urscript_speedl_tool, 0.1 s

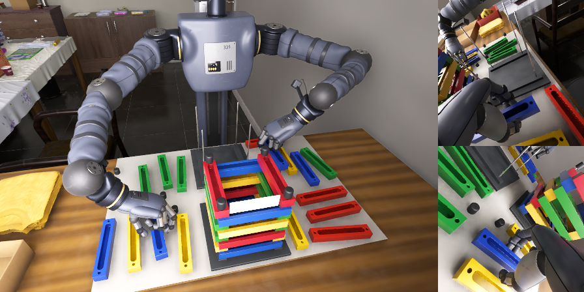R -162 536 360, 8 98 -19, 94 0 35, 36, tips 15 21 124, 24 72 125, 6 72 126, -10 41 66, -22 39 60. L 166 487 635, -6 98 20, 96 0 29, 23, tips 15 -29 124, 23 -66 125, 7 -67 125, -10 -40 61, -21 -40 56. Base. Camera 564, 0 61 79, 100 0 0

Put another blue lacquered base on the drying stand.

speedl(in_tool([0.000, 0.000, 0.000, 0.00, 0.00, 0.00]), a=5) # right
rq_move(158) # right
set_thumb([0.000, 0.000, 0.000]) # right
set_index([0.000, 0.000, 0.000]) # right
set_middle([0.000, 0.000, 0.000]) # right
set_ring([0.000, 0.000, 0.000]) # right
set_little([0.000, 0.000, 0.000]) # right
speedl(in_tool([0.049, -0.019, -0.155, 0.13, 0.00, -0.67]), a=5) # left
rq_move(234) # left
set_thumb([0.000, 0.000, 0.000]) # left
set_index([0.000, 0.000, 0.000]) # left
set_middle([0.000, 0.000, 0.000]) # left
set_ring([0.000, 0.000, 0.000]) # left
set_little([-0.004, -0.001, -0.009]) # left
set_base([0.000, 0.000, 0.00])
